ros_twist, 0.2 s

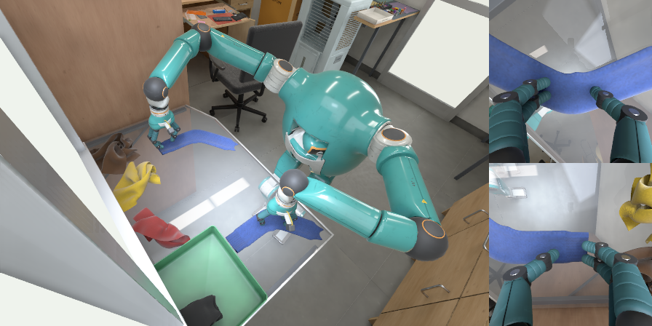R 535 -376 884, 0 -1 -100, 100 -7 0, 34, tips 0 -26 145, 12 25 147, -12 25 146. L 449 121 858, -1 0 -100, 82 -57 0, 60, tips 0 39 145, 12 -38 146, -12 -38 147. Base. Camera 814 227 1574, -50 -38 -78, -71 69 12

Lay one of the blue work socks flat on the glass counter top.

right_twist: {linear: {x: 0.000, y: 0.000, z: 0.000}, angular: {x: 0.00, y: 0.00, z: 0.00}}
right_gripper: {position: 0.034}
right_thumb: {thumb_x: 0.000, thumb_y: 0.000, thumb_z: 0.000}
right_index: {index_x: 0.000, index_y: 0.000, index_z: 0.000}
right_middle: {middle_x: 0.000, middle_y: 0.000, middle_z: 0.000}
left_twist: {linear: {x: -0.005, y: -0.051, z: -0.002}, angular: {x: 0.00, y: 0.00, z: 0.00}}
left_gripper: {position: 0.061}
left_thumb: {thumb_x: 0.000, thumb_y: 0.000, thumb_z: 0.000}
left_index: {index_x: 0.000, index_y: 0.000, index_z: 0.000}
left_middle: {middle_x: 0.000, middle_y: 0.000, middle_z: 0.000}
cmd_vel: {linear: {x: 0.000, y: 0.000}, angular: {z: 0.00}}
